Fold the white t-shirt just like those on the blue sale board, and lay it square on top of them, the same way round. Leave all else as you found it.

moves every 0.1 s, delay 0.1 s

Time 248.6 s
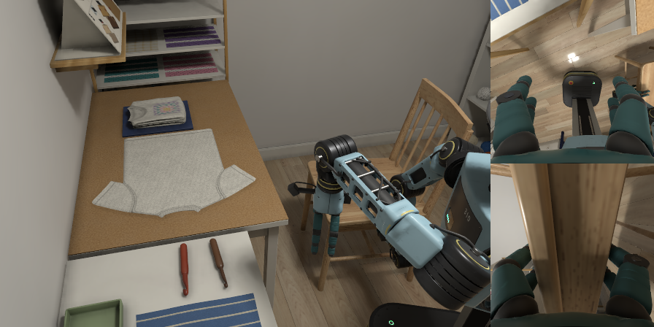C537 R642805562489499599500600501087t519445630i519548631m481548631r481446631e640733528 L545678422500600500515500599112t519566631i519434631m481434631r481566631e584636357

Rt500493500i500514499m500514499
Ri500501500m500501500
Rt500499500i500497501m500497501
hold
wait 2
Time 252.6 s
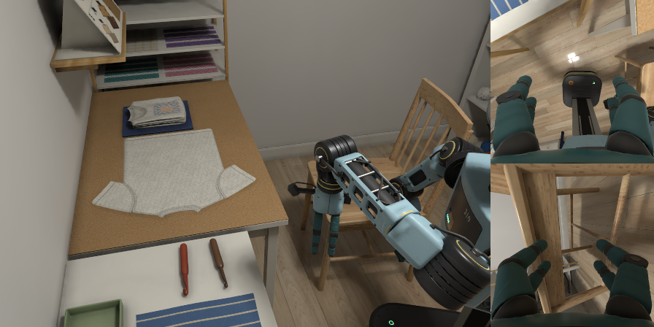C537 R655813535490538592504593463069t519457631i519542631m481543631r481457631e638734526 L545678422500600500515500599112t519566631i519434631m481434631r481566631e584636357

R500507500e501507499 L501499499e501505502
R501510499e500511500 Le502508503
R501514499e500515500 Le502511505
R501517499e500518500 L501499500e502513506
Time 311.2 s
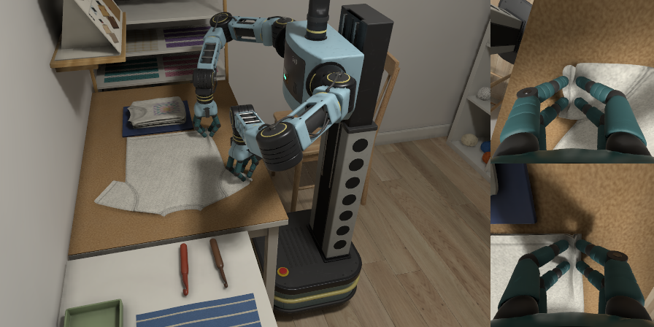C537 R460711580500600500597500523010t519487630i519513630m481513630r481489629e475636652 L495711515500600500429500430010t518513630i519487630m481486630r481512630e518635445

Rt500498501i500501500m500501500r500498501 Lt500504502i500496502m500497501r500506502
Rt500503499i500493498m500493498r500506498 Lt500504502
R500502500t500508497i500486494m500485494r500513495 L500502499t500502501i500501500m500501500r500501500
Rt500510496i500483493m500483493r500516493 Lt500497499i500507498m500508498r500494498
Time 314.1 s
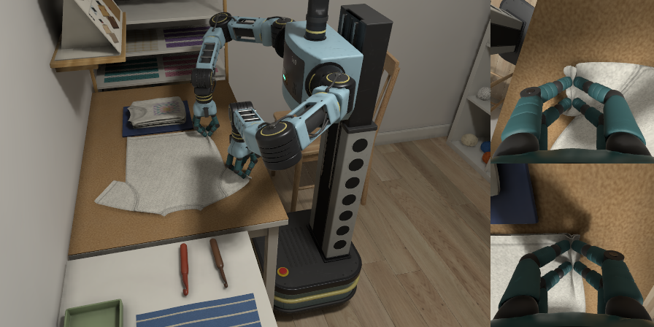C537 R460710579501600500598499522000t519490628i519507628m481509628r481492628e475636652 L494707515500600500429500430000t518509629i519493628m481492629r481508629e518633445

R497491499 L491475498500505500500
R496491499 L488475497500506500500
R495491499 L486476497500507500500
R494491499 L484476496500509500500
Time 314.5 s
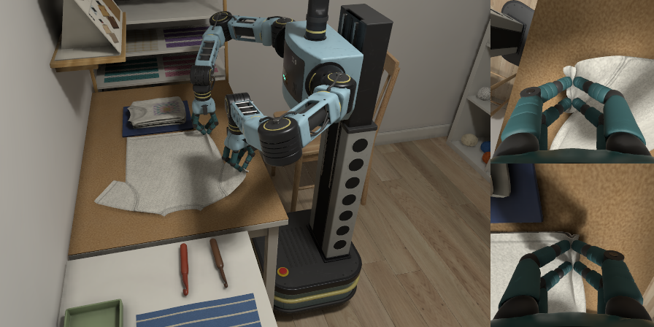C537 R459708579501600500598499522000t519491628i519507628m481509628r481492628e475635652 L492700514500600500426500433000t518509629i519493628m481492629r481508628e519630445

R493491499 L482478496500510500500
R493492498 L481479496500511500500
R493492498500500499500 L479480496500512500500
R493493498501500498500 L478482495500513499500
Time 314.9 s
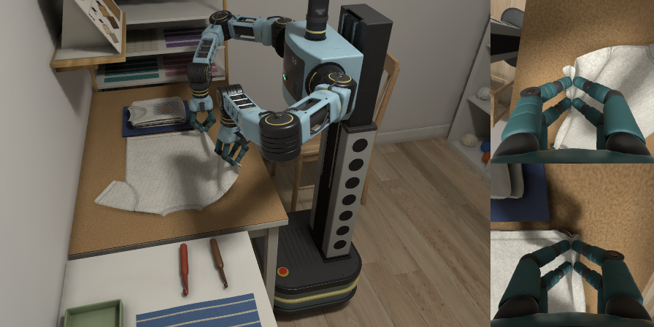C537 R456705579501600500598499522000t519491628i519507628m481509628r481492628e474634651 L486693513501600500419500441000t519509629i519493628m481492629r481508628e519627445

R492494498501500496500 L476484495499513498500
R491494498501500495500 L475486494499514498500
R490495498501500494500 L474487494499514498500e490493509
R490496498502500494500 L473489494500515497500e490493509
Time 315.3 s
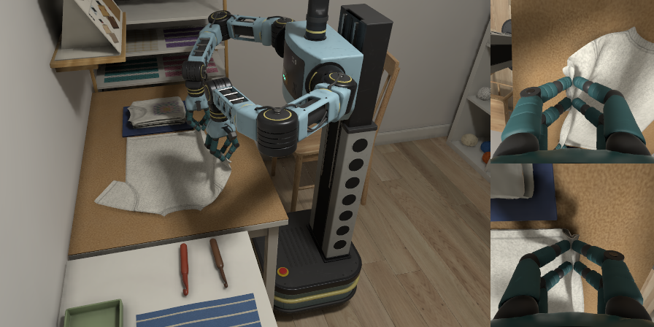C537 R454703578504600501597496522000t519491628i519507628m481509628r481492628e473633650 L478688511502600499412502453000t519509629i519493628m481492629r481508628e517625447

R491497498501500494500 L474492494500514498500
R492497498501500495500 L476494495500514498500
R494498498501500496500 L480496495500512498500
R495498498501500496500 L484497497500510499500
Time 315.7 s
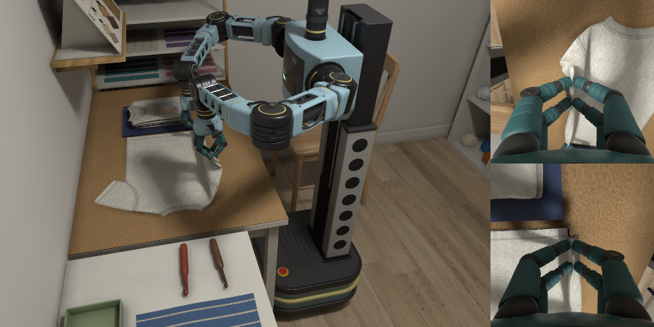C537 R451702577511599502597489522000t519491628i519507628m481509629r481493628e471633647 L470685509506600499406505467000t519509629i519493628m481492629r481507628e513623449

L489498497499507499500
R498499500 L493499498
L496499499
R500499500 L499499500500501501500
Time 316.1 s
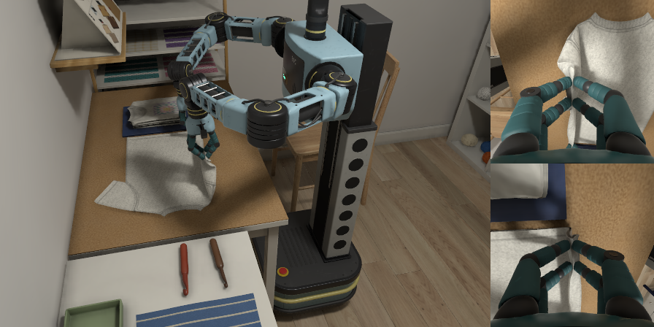C537 R449702577514599503596485522000t519491628i519507628m481509629r481493628e470633645 L466685508507600498403507476000t519509629i519493628m481492629r481507628e511623451

hold
hold
hold
hold
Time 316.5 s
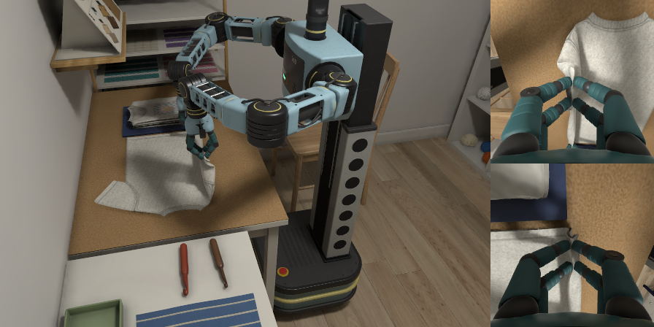C537 R449702577514599503596485522000t519491628i519507628m481509629r481493628e470633645 L465684508507600498403506477000t519509629i519493628m481492629r481507628e511623452

Rm500469479 L501500500
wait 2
R500499500500499499500 L500498499500501500500
R499498499 L498497499500503500500
R498498499501499498500 L495497498500504499500
R497498499 L492498498500505499500
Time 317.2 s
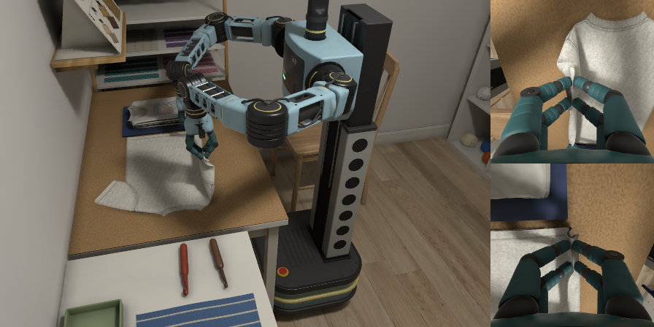C537 R449701577515599503596484522000t519491628i519507628m481509629r481493628e470633644 L465684508507600498403506478000t519509629i519493628m481492629r481507628e511623452

R496499499501500497500 L488500497501507498500
R495499499501500496500 L485501497501509498500
R494500498501500495500 L481502496500511498500
R493501498501500495500 L478504495500513498500
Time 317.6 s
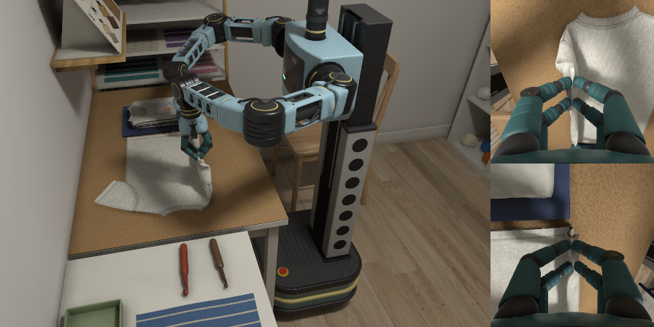C537 R447701576519598505596481522000t519491628i519507628m481509629r481493628e469633642 L461684507509600498401508486000t519509629i519493628m481492629r481507628e510624453

R493501498501500494500 L477506494500514498500
R492502498501500494500 L476508494501514497500
R492502498501500494500 L477509495501514497500
R493503498501500494500i500471480 L477511495501513497500
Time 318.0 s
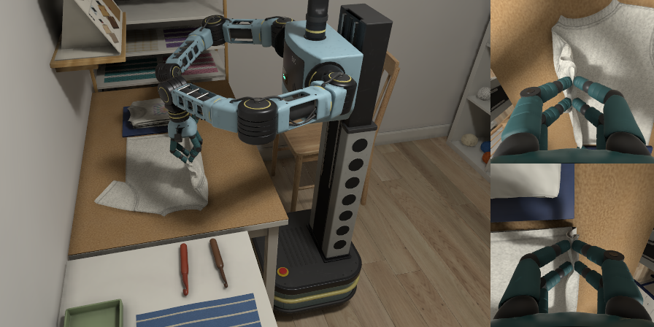C537 R445702576525597506594474522000t519491628i519507628m481509629r481493628e468634639 L453686505512599497401512500000t519509629i519493628m481493629r481507628e506625457

R493503499502500494500 L479512495500513498500
R494504499502500494500 L480514496500512498500
R494505499502500495500 L482515496500511498500
R495505498501500495500 L483517496500510498500
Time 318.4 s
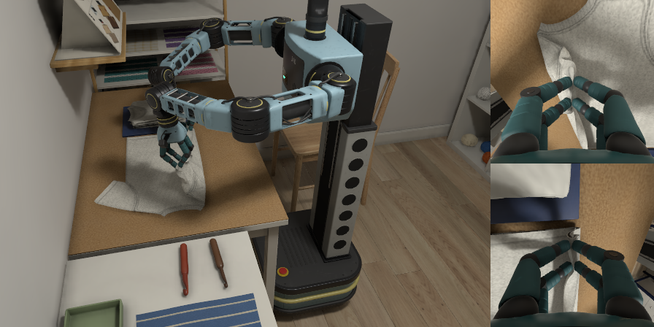C537 R442703575532595508592467522000t519491628i519507628m481509629r481494628e467636634 L446690504515599496402515514000t519509629i519493628m481493629r481507628e502627463

R496505499501500494500 L484518496500509497500
R496505499501500494500 L486519497500509498500
R497506499502500494500 L488520497500508498500
R497507499502500494500 L490521498500507498500
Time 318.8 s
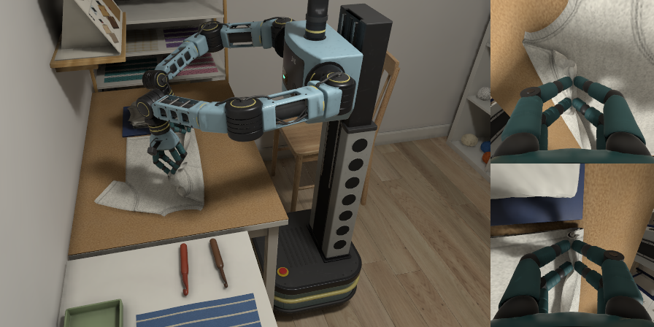C537 R441705575538592509590461521000t519491628i519507628m481509629r481494628e466637630 L441696503518598494405519524000t519509629i519493628m481493629r481507628e498630469

R498507499502500494500 L492521498500506497500
R499507499501500494500 L494522498500505497500
R499506500501500495500 L496521499
R500505500501500496500 L497519500500502498500
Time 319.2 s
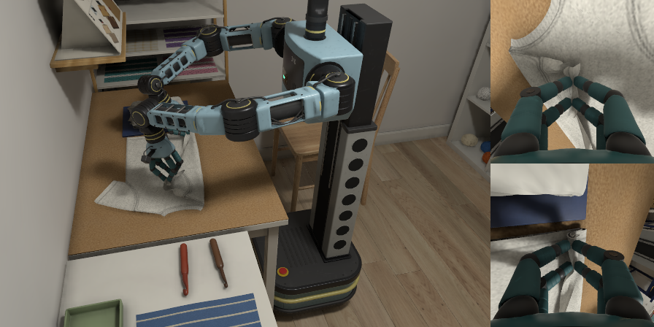C537 R440707575544589510587455520000t519491628i519507628m481509629r481494628e465639625 L438703502521598493407522530000t519509629i519493628m481493629r481507628e496634474

R501505500501500496500 L499515500
R501504500501500497500 L500512500500501499500
R501503500 L501509500
L501506500
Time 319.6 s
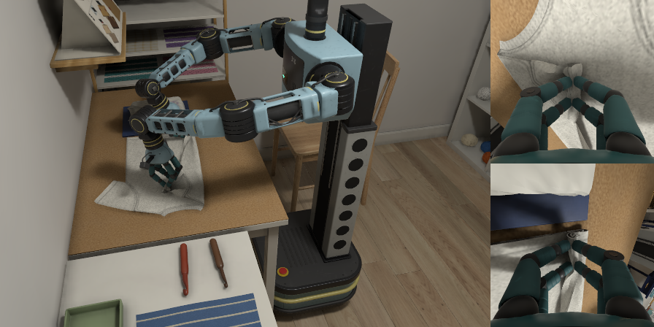C537 R440709575548587511585451520000t519491628i519507628m481509629r481494628e465641622 L437708502523597493408524531000t519509629i519493628m481493629r481507628e495637478

R501500500500500499500
hold
hold
hold
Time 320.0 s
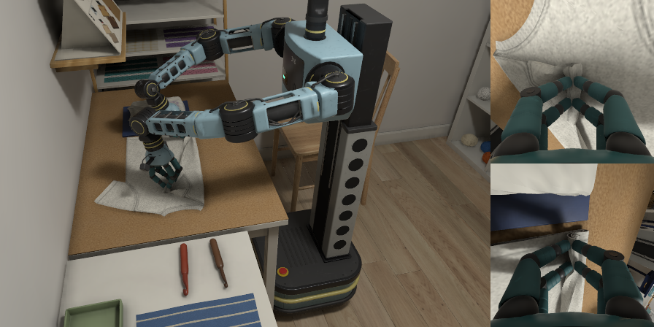C537 R439709575549586511584450520000t519491628i519507628m481509629r481494628e465641621 L437709502523597493408524531000t519509629i519493628m481493629r481507628e495638479

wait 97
L502500499
L504500499
L506500498
L508500497
L509500497
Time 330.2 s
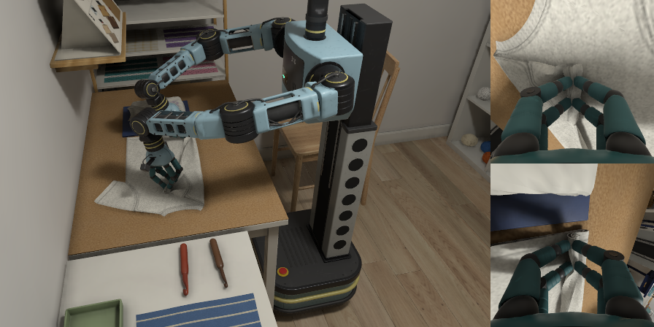C537 R439709575549586511584450520000t519491628i519507628m481509629r481494628e465641621 L438709502523597493408524531000t519509629i519493628m481493629r481507628e495638478

L509500496
L510500497
L509500496
L508500497
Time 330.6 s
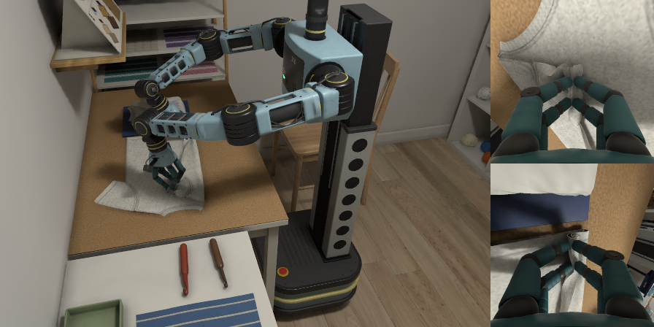C537 R439709575549586511584450520000t519491628i519507628m481509629r481494628e465641621 L440709501523597493408524531000t519509629i519493628m481493629r481507628e496638475

L506500498
hold
L503500499
hold
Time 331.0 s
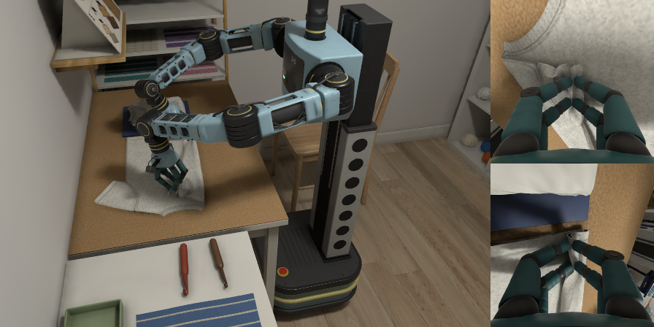C537 R439709575549586511584450520000t519491628i519507628m481509629r481494628e465641621 L442709500523597493408524531000t519509629i519493628m481493629r481507628e497638472

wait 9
L502498500499500500500
R502499500 L502496501499499500500
R502498500500500501500 L503493501499498501500
R503498500500500502500 L504489502500496501500
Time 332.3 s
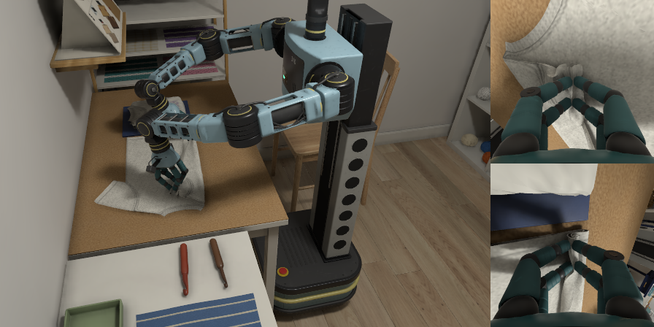C537 R440709575549586511584450520000t519491628i519507628m481509629r481494628e465641621 L442709500523597492408524531000t519509629i519493628m481493629r481507628e497637472

R503497501499500503500 L506485502500494502500
R503496501499500504500 L508481503499492503500
R504495501499500505500 L510478504499490503500
R505494501499500506500 L512475505499489504500
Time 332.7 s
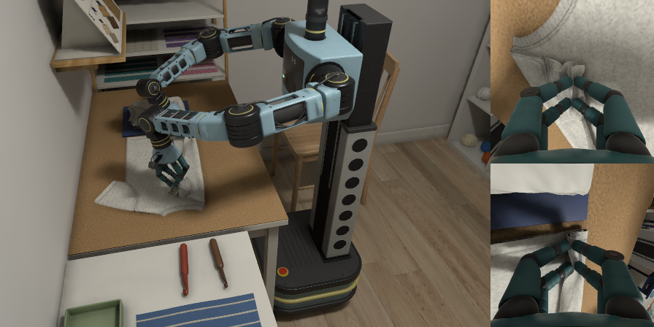C537 R440708575546588511586453520000t519491628i519507628m481509629r481494628e465640624 L444705501521598493406522525000t519509629i519493628m481493629r481507628e499634468

R506494501499500506500 L514474506499488504500
R506494501499500506500 L515475506499488504500
R506494501498500506500 L517477507499488504500
R506494501499500505500 L518478507499487504500
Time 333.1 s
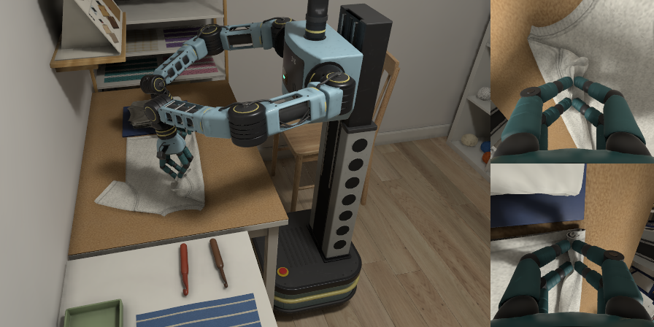C537 R441707575541591510588458521000t519491628i519507628m481509629r481494628e465639628 L447698502517598494403518514000t519509629i519493628m481493629r481507628e501631464

R507494502499500505500 L521480507499486504500
R508494502499500505500 L524481508499486504500
R509494502499500505500 L527482509500486504500
R510494502498500505500 L530483509500486504500e513490484
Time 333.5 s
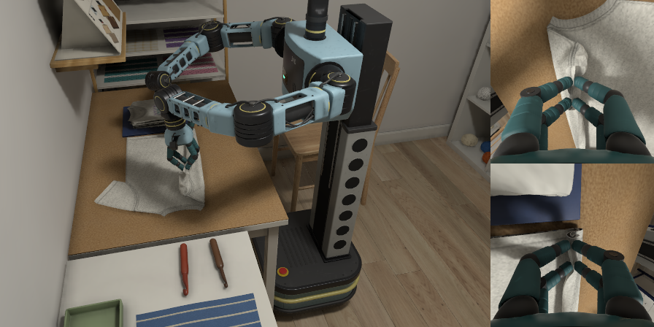C537 R443705575535593509591464521000t519491628i519507628m481509629r481494628e466637632 L452691504513599495401513499000t519509629i519493628m481493629r481507628e504628459

R510494502498500505500 L531485508500485503500e514489484
R509495502499500505500 L530487507500485503500
R507496502499500504500 L526491505500486503500
R505498501499500503500 L522495503500488503500
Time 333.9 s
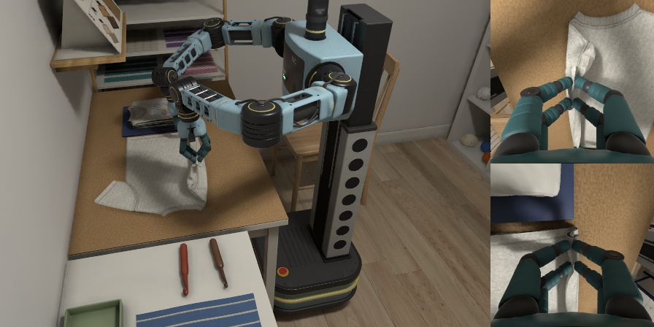C537 R445704576530595507593469522000t519491628i519507628m481509629r481494628e467636637 L461687507509600496402508484000t519509629i519493628m481493629r481507628e509624454

L517501501500491502500
R502501500500500501500 L514506500500494501500
R502502500 L510510499500496500500
R502503500 L508513499500497499500
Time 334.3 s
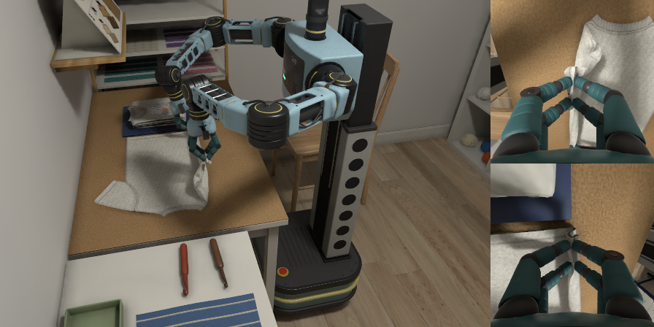C537 R446703576527596506593472522000t519491628i519507628m481509629r481494628e468636638 L467686508506600497404505473000t519509629i519493628m481493629r481507628e512624451

L505513499500497499500
R501502500 L504513499
L503510499500498500500
R501501500 L502507500
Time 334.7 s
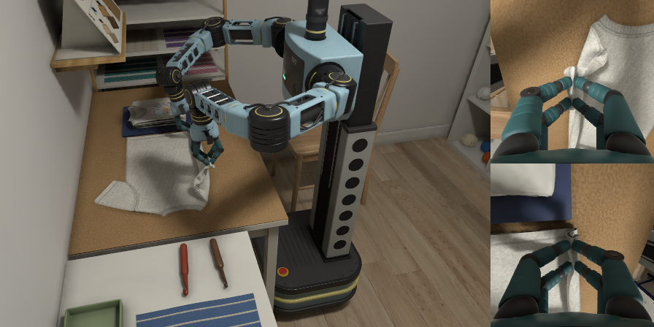C537 R446704576527596507593472522000t519491628i519507628m481509629r481494628e468636638 L469690508507600497405506470000t519509629i519493628m481493629r481507628e512626450

hold
R501500500
L501500500
hold
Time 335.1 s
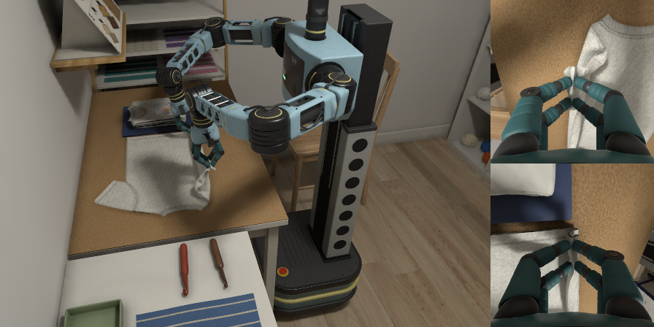C537 R446705576527596507593472522000t519491628i519507628m481509629r481494628e468636638 L469692508507600497405506469000t519509629i519493628m481493629r481507628e513626450

hold
L500500500
R500500500 L499500500500501500500
R499500499 L496501499500502500500
R498500499500500499500 L494502498500503499500
R497500499501500497500 L490504497501504498500
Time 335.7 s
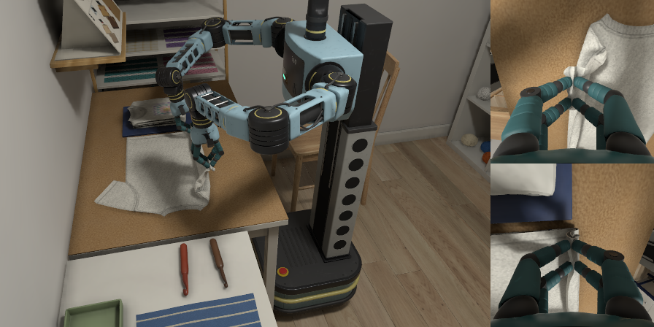C537 R446705576527596507593472522000t519491628i519507628m481509629r481494628e468636638 L469692508507600497405506470000t519509629i519493628m481493629r481507628e512626450

R497500499501500496500 L487506496501505498500
R496501499501500496500 L484507495501507498500
R496501499501500496500 L482508495501508497500
R495501499501500496500 L482508495501508497500
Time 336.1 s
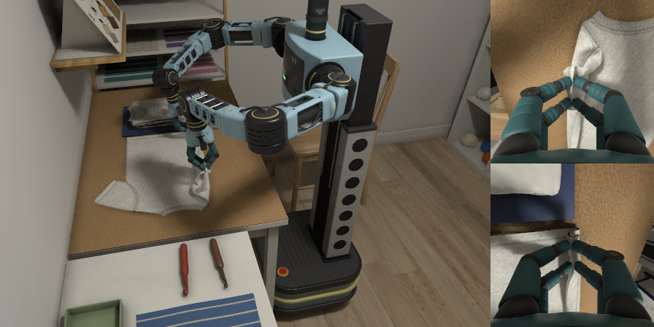C537 R445705576531595507592468522000t519491628i519507628m481509629r481494628e467637636 L465694506510600498404509475000t519509629i519493628m481493629r481507628e511628452

R495501499501500495500 L481509495501508497500
R496502499501500495500 L481509495501507497500
R496502499501500495500 L482509495502507496500
R496502499501500496500 L482510495502507496500
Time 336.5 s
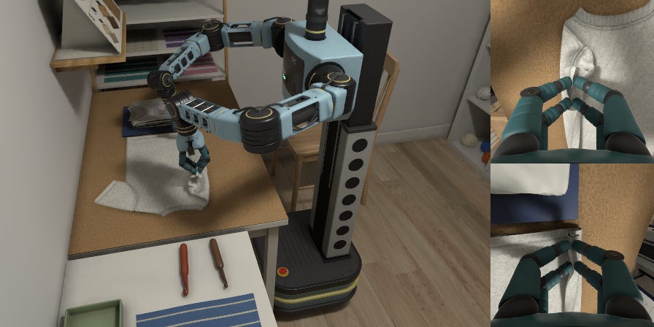C537 R443705575536593508591463521000t519491628i519507628m481509629r481494628e466638632 L459697505514599498402513483000t519509629i519493628m481493629r481507628e508629455

R496502499501500496500 L483510495502507496500
R497502499501500496500 L483511495501506496500
R497502499501500495500 L483511495501506496500
R497503499501500495500 L483512495501506496500
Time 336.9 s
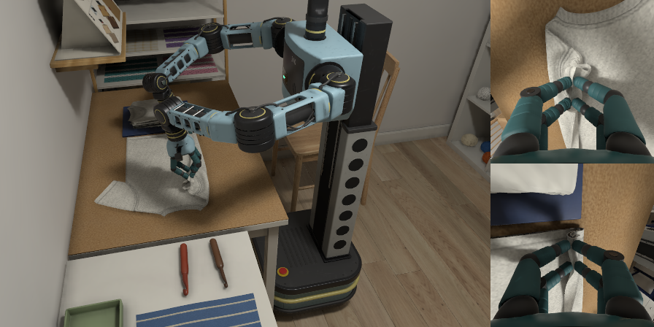C537 R442706575540591509589459521000t519491628i519507628m481509629r481494628e466639629 L453700503519598499402518491000t519509629i519493628m481493629r481507628e504632459

R497503499501500495500 L484512496501506495500
R497503499501500495500 L484512496501506495500
R498503500501500495500 L485512496501505494500m500531478r500471480
R498504500501500495500 L486511496501504494500
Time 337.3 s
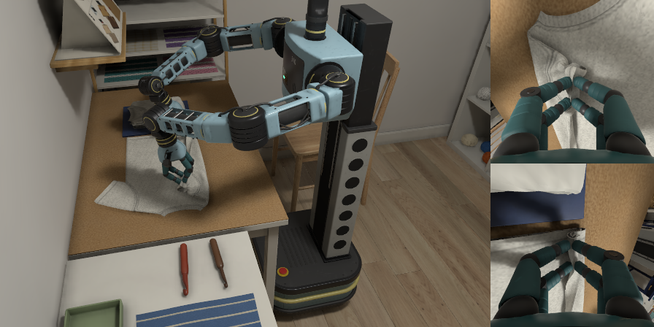C537 R441707574545588510586453520000t519491628i519507628m481509629r481494628e465640625 L447704502524597499403524497000t519509629i519493628m481492629r481506628e500635466

R499504500501500495500 L488510497501503494500
R499503500502500496500 L491509497500503495500
R500502499501500497500 L493508498500502496500
R500501500501500498500 L496506499
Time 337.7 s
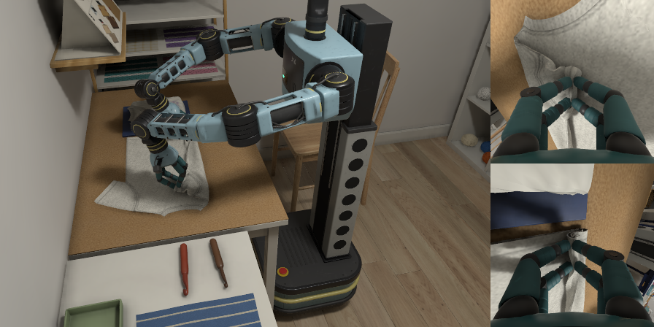C537 R440708574550586511583448520000t519491628i519507628m481509629r481494628e465642621 L443707500531595499405531501000t519509629i519493628m481492629r481506628e496638474

R501501500 L498504499500501499500
hold
L500500500
hold
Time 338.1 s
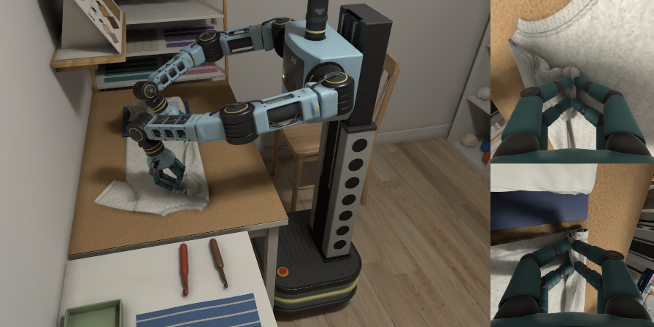C537 R440709574552585512582447519000t519491628i519507628m481509629r481494628e465642619 L442709500534594499406534503000t519509629i519493628m481492629r481506628e495639479

R501499500500500499500
hold
hold
hold
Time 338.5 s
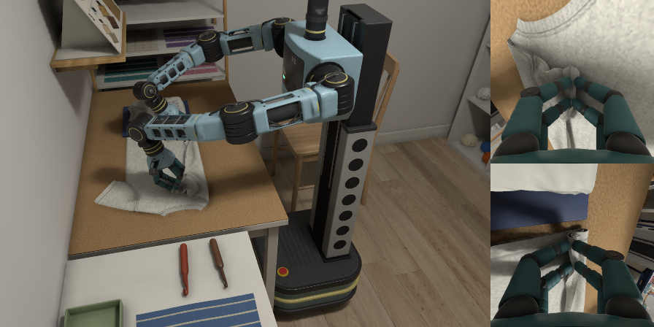C537 R440709574553584512582446519000t519491628i519507628m481509629r481494628e465642619 L442709500533594499406533503000t519509629i519493628m481492629r481506628e495639479

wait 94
R502499500500500501500 L501499500
L500499499500500501500i500528481m500530479r500472481
R502499500500500502500i500472481m500469479r500528481 L498499499500500503500t500482490i500526483m500529481r500474483
R501499501500500502500t500518491i500474483m500471481r500526483 L497499499500500504500t500484492i500523486m500526484r500477486
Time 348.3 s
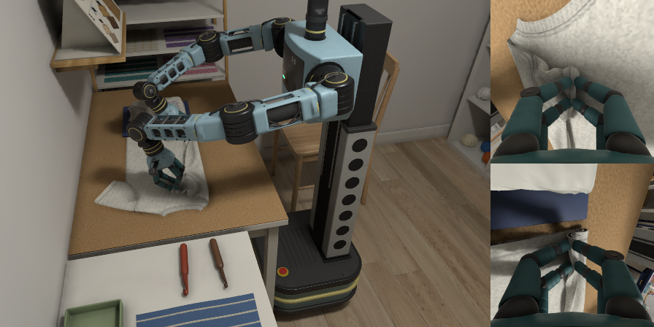C537 R440709574552584512582446519000t519491628i519507628m481509629r481494628e465642619 L441709500533594499406533503000t519509629i519493628m481492629r481506628e495639479

R501499500499500503500t500516492i500477486m500474484r500523486 L496499500501500505500t500487494i500519490m500521488r500481490
R501499500499500503500t500514493i500478487m500476486r500521487 L497499500501500505500t500488495i500517491m500519489r500483491
R501498500499500504500t500510496i500484492m500482491r500515492 L497498500t500492497i500512495m500514493r500488495
R501497500499500505500t500499500i500499499m500496498r500501499 L497498500500500504500t500501500i500499500m500501498r500501500
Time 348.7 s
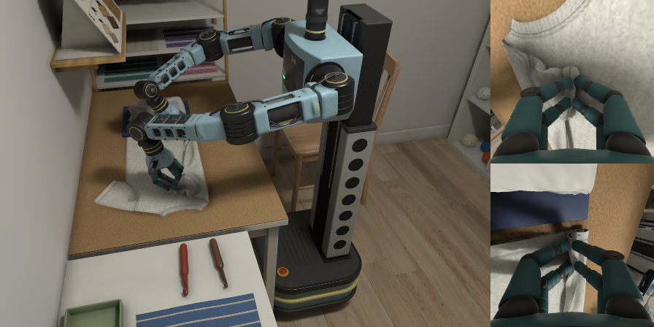C537 R440709574550586512584449519000t519491628i519507628m481510629r481494628e465642620 L440709500529596499404529503000t519509629i519493628m481492630r481506628e495639477

R500497500499500506500t500493502i500509502m500506501r500490502 L498498500500500504500t500508501i500491502m500492501r500510502
R499497500499500506500t500489503i500513503m500511502r500486503 L498498500500500504500t500510502i500488503m500490502r500513503
R498497500499500506500t500489502i500514503m500513502r500485503 L498498500500500504500t499510502i500487503m500488502r500514503
R498497499498500506500i500510501m500509501r500490502 L498498500500500504500t500507501i500491501r500509501
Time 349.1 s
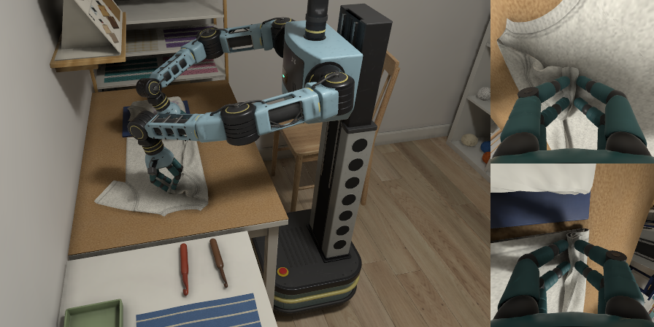C537 R439708574545589511586454520012t519485630i519513630m481513630r481487630e465641623 L438709500525597499403525503012t519515630i519487630m481486630r481513630e496638476

R498497499498500506500t500496500 L498498500500500504500
R498497499498500507500t500496500i500504500m500504500r500496500 L498498500500500504500t500504500i500495500m500495500r500505500
R497498499498500507500 L498497500501500504500
R496498499498500508500t500496500i500504500m500504500r500496500 L497497500501500504500t500505500i500495500m500495500r500505500
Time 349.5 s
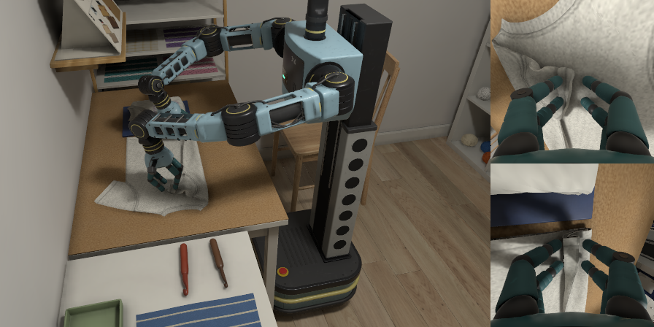C537 R438708574539592509589460521030t519477631i519523631m481522631r481477631e465639626 L437708500521598499402521503028t519522631i519478631m481478631r481522631e496638474

R496498499498500508500m500503500 L497497500500500504500t500503500
R496498499499500508500t500497500i500504500m500504500r500497500 L496498500500500504500t500503500i500496500m500497500r500503500
R496498499499500507500 L497498500500500504500r500502500
R497499499499500505500 L498498500
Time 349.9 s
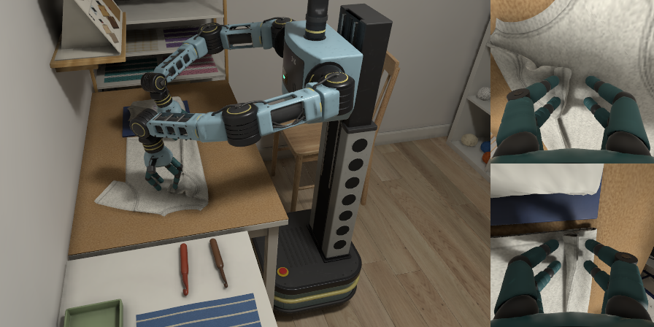C537 R436707574531595507592468521037t519473631i519526631m481526631r481474631e465638629 L436708500517599499402517503037t519527631i519473631m481473632r481527631e497637473

R498499500499500503500
L500499501
hold
R501499500
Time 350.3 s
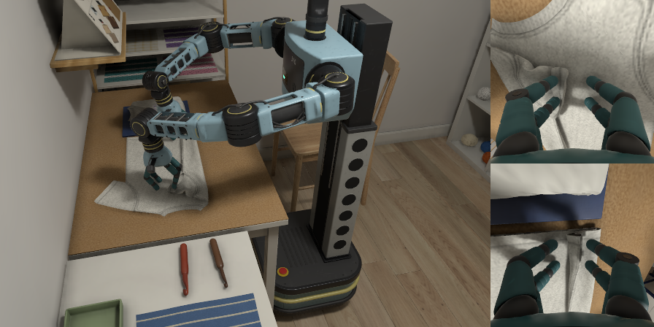C537 R435707573527596506594472522040t519472631i519528631m481528631r481472631e466638630 L435707500515599500401515503040t519528631i519472631m481473631r481528631e497637473

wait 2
R501500500500500501500 L501500500500500501500
R501500500500500502500e499495499 L501500500500500502500
R500500500499500504500e501496504 L501500500500501504500
R500500499499500506500e501496505 L500499500500502505500
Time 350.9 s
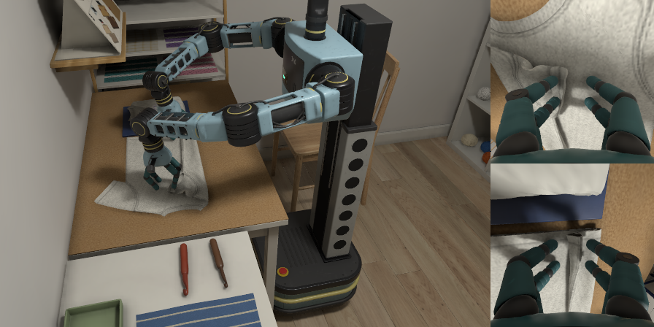C537 R435707573526596506594473522040t519472631i519528631m481528631r481472631e466637630 L435708500514599500401514503040t519528631i519472631m481472631r481528631e497637473

R499500499498500509500 L499500500500503507500
R498500499498500510500 L498500500501503509500
R497500500497500511500 L497500501501503509500
R496500499497500510500 L495499501501503509500
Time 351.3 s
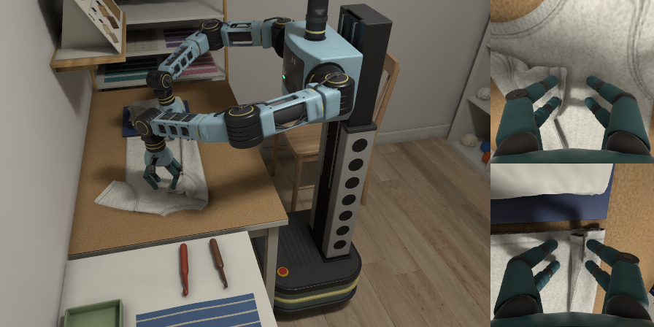C537 R434708573518598505596481522040t519472631i519528631m481528631r481472631e466636633 L434708500507600499400507506040t519528631i519472631m481472632r481528631e498636469

R494499498498500509500 L493499501501503507500
R492499498499500506500 L492499501
R490499497499500505500 L490500501500501503500
R489500497499500504500 L488500501500501502500
